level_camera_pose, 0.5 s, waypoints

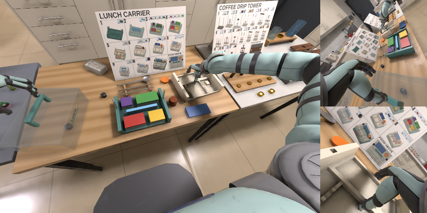R 212 495 491, 0 100 0, -36 0 93, 67, tips 13 0 105, 18 79 106, 4 80 105. L -364 299 176, 0 100 0, -53 0 -85, 57, tips 13 -5 104, 18 -74 105, 4 -74 105. Base. Camera 510, 5 86 51, 100 -6 0
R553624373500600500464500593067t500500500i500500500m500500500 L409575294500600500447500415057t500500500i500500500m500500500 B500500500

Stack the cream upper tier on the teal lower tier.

R552604372500600500464500593051t501525499i500484500m500491500 Lm500499500
